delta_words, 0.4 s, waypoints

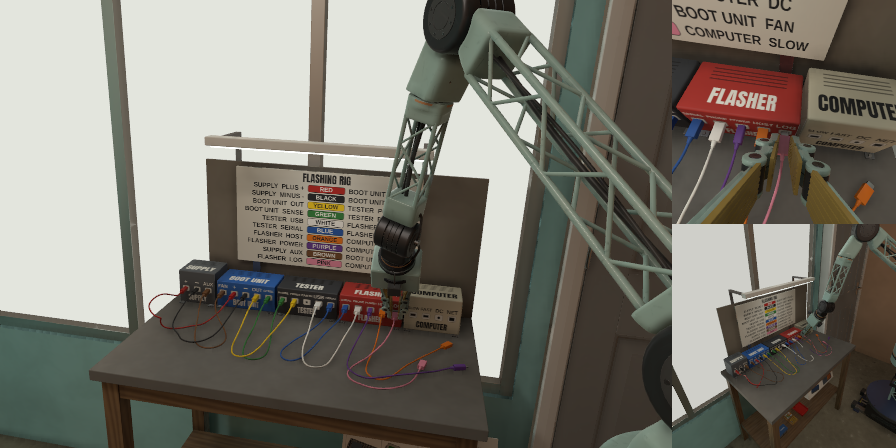R 189 619 1278, 11 82 56, 98 0 -19, 16. Camera 694, 1 28 96, 100 -4 0

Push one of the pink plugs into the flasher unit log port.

R right 2 away 14 tipaway 0 close 16
